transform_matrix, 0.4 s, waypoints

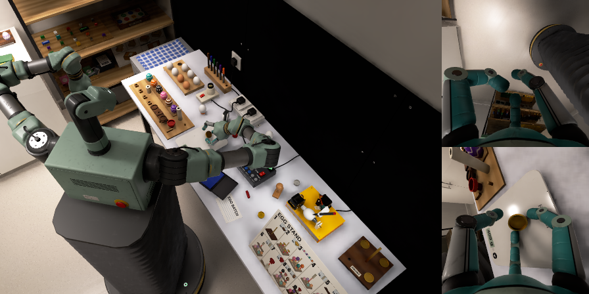R 512 -217 41, 25 68 -69, -24 -65 -72, 48, tips 0 -32 146, 28 15 146, -27 15 146. L 419 300 267, 0 0 -100, -1 -100 0, 10, tips 0 0 147, 16 -10 109, -16 -10 108. Base. Camera -491 -471 1362, 57 11 -81, 19 -98 0
right matrix: 0.939 -0.236 0.249 0.512 -0.343 -0.651 0.677 -0.217 0.002 -0.721 -0.693 0.041; gripper: 0.048; thumb: 0.000 -0.032 0.146; index: 0.028 0.015 0.146; middle: -0.027 0.015 0.146
left matrix: 1.000 -0.006 0.001 0.419 -0.006 -1.000 -0.003 0.300 0.001 0.003 -1.000 0.267; gripper: 0.010; thumb: 0.000 0.000 0.147; index: 0.016 -0.010 0.109; middle: -0.016 -0.010 0.108
base: 0.000 0.000 0.000

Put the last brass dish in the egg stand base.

right matrix: 0.940 -0.237 0.247 0.511 -0.342 -0.650 0.678 -0.216 0.000 -0.722 -0.692 0.041; gripper: 0.036; thumb: 0.000 -0.024 0.146; index: 0.022 0.013 0.146; middle: -0.022 0.013 0.146
left matrix: 1.000 -0.006 0.002 0.419 -0.006 -1.000 -0.004 0.300 0.002 0.004 -1.000 0.267; index: 0.016 -0.010 0.108; middle: -0.017 -0.010 0.108
